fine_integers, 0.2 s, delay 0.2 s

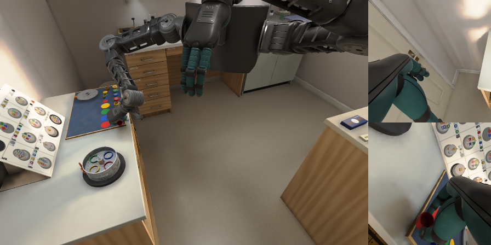R 372 -417 909, -39 -38 -84, 75 -66 -5, 15, tips 15 25 124, 16 66 125, 6 44 69, -10 40 60. L 520 81 1338, 0 0 -100, -100 0 0, 96, tips 15 12 123, 21 -106 124, 4 -106 125, -13 -107 122. Base. Camera 872 220 1537, -66 -34 -67, -42 91 -4
37247,-41673,90852,25797,11955,-7929,1486,1527,2499,12415,1562,6611,12519,604,4360,6850,-983,4026,6021,51951,8087,133819,22210,-22212,4,9600,1509,1198,12309,2107,-10567,12423,399,-10621,12529,-1252,-10689,12154,0,0,0

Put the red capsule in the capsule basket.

43338,-38113,95308,25266,14227,-6578,36,1595,3697,12133,1689,5448,12210,605,4361,6503,-982,4126,5673,51948,8084,133850,22213,-22213,4,9600,1509,1198,12309,2107,-10567,12423,399,-10621,12529,-1252,-10689,12154,-4,-2,2
